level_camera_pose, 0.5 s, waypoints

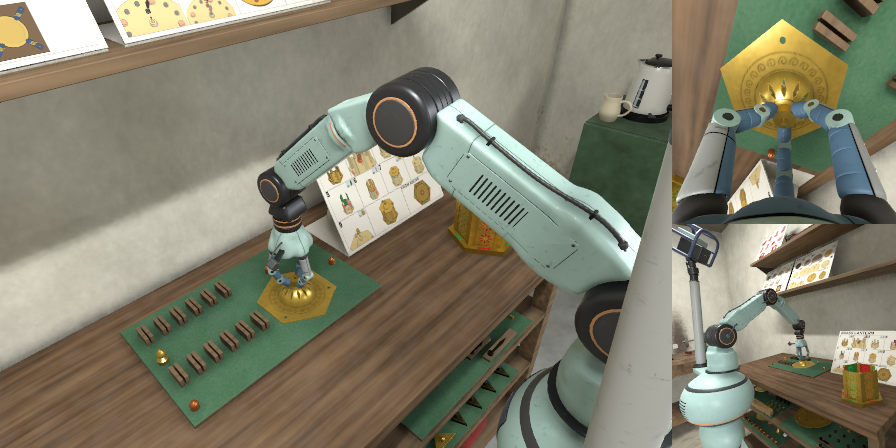R -125 699 792, 0 100 1, -68 0 73, 19, tips 0 -17 146, 15 9 146, -16 10 146. Base. Camera 1587, -3 57 82, 100 5 0
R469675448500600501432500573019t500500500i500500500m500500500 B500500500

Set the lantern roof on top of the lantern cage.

R509655468500600501418499557005t500522487i473485481m528483480
